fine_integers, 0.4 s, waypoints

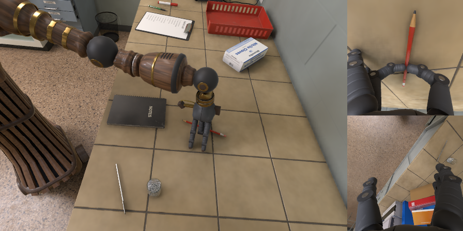R 662 21 373, 0 0 -100, 0 100 0, 126, tips 0 -75 145, 23 74 147, 0 74 147, -23 74 147. L 667 663 3, 22 5 -98, -50 86 -7, 1, tips 0 12 128, 23 -94 136, 0 -6 130, -23 -88 140. Camera 879 290 636, -42 40 -81, 61 79 8
66228,2137,37340,-11,-31405,12,12610,0,-7530,14510,2303,7362,14675,0,7362,14675,-2303,7362,14675,66716,66288,349,-7664,28170,-167,75,0,1238,12849,2303,-9420,13625,0,-607,13041,-2303,-8825,13996

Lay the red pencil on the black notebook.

66249,2163,37324,-19,-31407,20,12610,0,-7528,14510,2303,7360,14675,0,7361,14675,-2303,7361,14675,65449,65347,2465,-7522,28241,-158,0,0,1111,12752,2303,-8622,14168,0,-304,12843,-2303,-8456,14172
